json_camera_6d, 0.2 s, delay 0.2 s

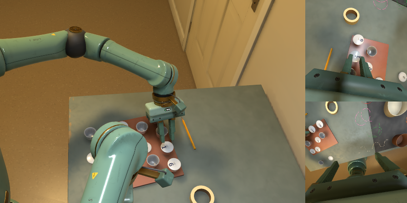R -70 205 686, -8 62 78, 8 79 -61, 110. L 46 112 1022, 9 91 40, -95 20 -25, 22. Camera 951, 8 -61 -79
{"right": {"position": [-0.070, 0.205, 0.686], "rotation": [0.993, -0.019, 0.113, 0.084, 0.788, -0.610], "gripper": 0.110}, "left": {"position": [0.046, 0.112, 1.022], "rotation": [0.306, 0.360, -0.881, -0.948, 0.198, -0.248], "gripper": 0.022}}

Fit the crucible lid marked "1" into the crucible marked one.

{"right": {"position": [-0.070, 0.205, 0.686], "rotation": [0.993, -0.019, 0.113, 0.084, 0.788, -0.609], "gripper": 0.110}, "left": {"position": [0.048, 0.128, 1.028], "rotation": [0.306, 0.358, -0.882, -0.948, 0.199, -0.248], "gripper": 0.022}}
